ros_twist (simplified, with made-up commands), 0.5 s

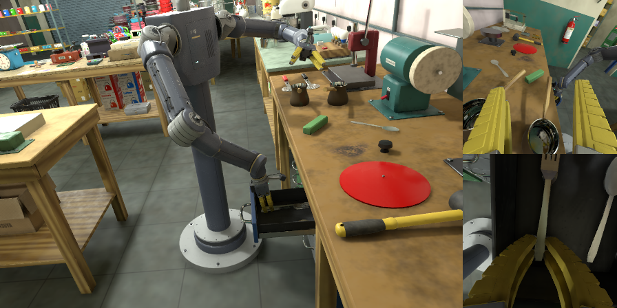R 493 -199 12, 14 10 -99, 56 -83 0, 13. L 500 232 531, 44 -85 -30, -79 -52 32, 110. Camera 1074 -1153 885, -54 70 -46, 82 56 -12

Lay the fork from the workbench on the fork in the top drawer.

right_twist: {linear: {x: 0.000, y: -0.001, z: -0.007}, angular: {x: 0.00, y: 0.00, z: 0.00}}
right_gripper: {position: 0.008}
left_twist: {linear: {x: 0.000, y: 0.000, z: 0.000}, angular: {x: 0.00, y: 0.00, z: 0.00}}
left_gripper: {position: 0.110}
